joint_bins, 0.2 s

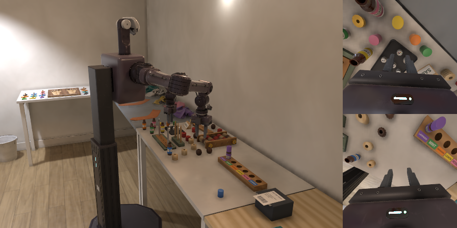R joints 85 90 -99 121 -78 -8 94, 336 -390 190, 0 0 -100, 43 -90 0, 40. L joints 79 36 -111 75 -61 -2 61, 521 235 61, 0 0 -100, 93 36 0, 30. Torso joints 841. Base. Camera -655 -1621 809, 51 80 -30, 84 -54 0

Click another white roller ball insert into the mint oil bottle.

128 128 128 128 128 128 128 92 120 123 127 118 135 127 124 70 128 128 128 128
